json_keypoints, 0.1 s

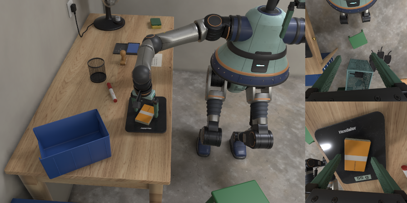R 402 -509 43, -17 5 -98, -31 -95 1, 80. L 348 -2 397, 0 0 -100, 0 100 0, 80. Camera 1198 -436 843, -73 -4 -68, -7 100 1
{"right": {"points": [423.2, -514.8, 161.2, 418.0, -461.1, 42.9, 386.9, -556.1, 43.4]}, "left": {"points": [347.8, -2.2, 517.0, 347.7, 47.7, 396.9, 347.9, -52.3, 397.0]}}

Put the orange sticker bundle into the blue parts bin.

{"right": {"points": [424.5, -514.6, 183.1, 419.0, -461.1, 64.8, 387.9, -556.1, 65.5]}}
